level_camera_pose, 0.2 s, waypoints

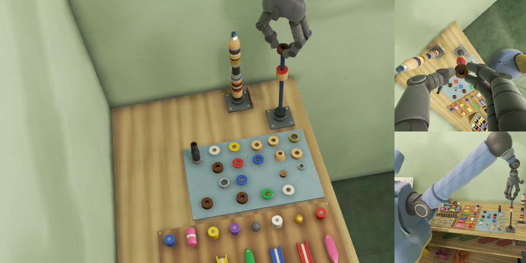R 126 913 943, 0 100 0, 83 0 -56, 21, tips 0 -22 175, 15 22 177, -15 21 177. Base. Camera 1220, -9 80 60, 99 11 0
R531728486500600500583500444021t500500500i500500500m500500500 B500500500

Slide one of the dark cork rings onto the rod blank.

R531738486501600499583498444006t500512496i500490497m500491497
